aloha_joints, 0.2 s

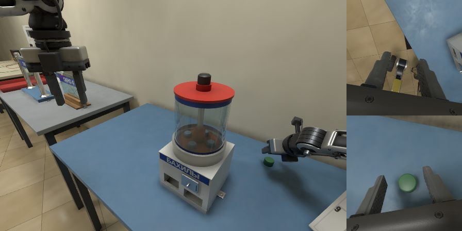R joints 97 63 -122 87 -125 35 61, 585 -429 69, 66 -13 -74, -19 -98 0, 57. L joints 127 30 -116 66 -59 98 38, 519 221 332, 0 0 -100, 11 -99 0, 42. Torso joints 302. Base. Head -4 28. Camera 131 -6 483, 88 -6 -47, -7 -100 0
[2.223, 0.520, -2.026, 1.160, -1.024, 1.710, 0.661, 0.39, 1.701, 1.106, -2.129, 1.523, -2.183, 0.604, 1.057, 0.52, 0.302, 0.000, 0.000, 0.000, -0.069, 0.488]

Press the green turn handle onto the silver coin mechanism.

[2.224, 0.520, -2.026, 1.160, -1.024, 1.710, 0.661, 0.39, 1.640, 1.090, -2.120, 1.499, -2.240, 0.570, 1.111, 0.52, 0.302, 0.000, 0.000, 0.000, -0.069, 0.488]
